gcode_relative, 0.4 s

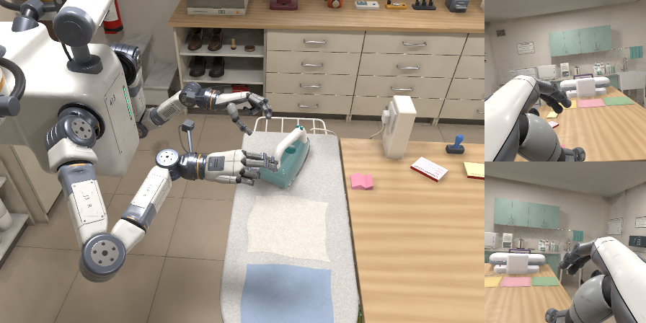R 475 -119 1226, 79 31 -52, 61 -42 67, 56, tips 15 12 124, 24 82 125, 6 82 125, -10 40 66, -21 39 60. L 446 116 1189, 67 -45 -59, -74 -29 -61, 56, tips 15 -11 124, 24 -82 126, 7 -82 125, -10 -40 66, -22 -39 59. Camera 507 -838 1875, -9 75 -66, 100 10 -2

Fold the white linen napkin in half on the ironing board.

T1 G91 G1 X-11.3 Y6.0 Z-62.3 A-12.7 B2.7 C2.3 S56.2
T2 G91 G1 X1.2 Y-17.0 Z-49.5 A12.4 B-0.2 C3.4 S55.9
